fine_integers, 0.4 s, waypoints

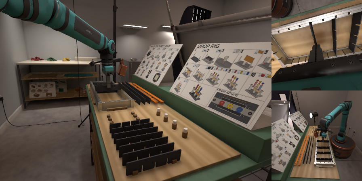R 624 432 83, 5 -1 -100, 17 98 0, 2. Camera 314 -360 299, 52 81 -27, 85 -53 5
62365,43218,8343,2691,30797,-72,203

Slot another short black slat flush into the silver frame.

62526,43203,7095,2743,31265,-23,0
